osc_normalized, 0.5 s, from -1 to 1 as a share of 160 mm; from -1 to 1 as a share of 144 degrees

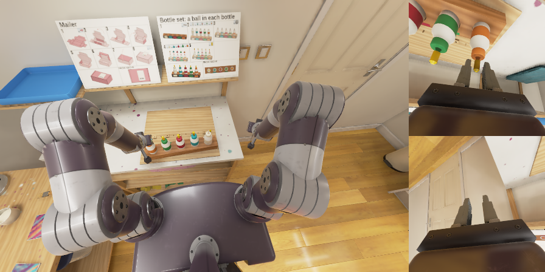R 432 -344 197, 64 -28 -71, 39 92 0, 28. L 426 250 176, 57 10 -82, -17 99 0, 28. Base. Camera 11 -9 806, 54 -7 -84, -13 -99 0

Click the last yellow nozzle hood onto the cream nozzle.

[0.282, 0.541, -0.279, 0.025, 0.087, 0.091, 0.41, -0.152, 0.143, 0.260, -0.025, 0.110, 0.032, 0.41, 0.000, 0.000, 0.000]
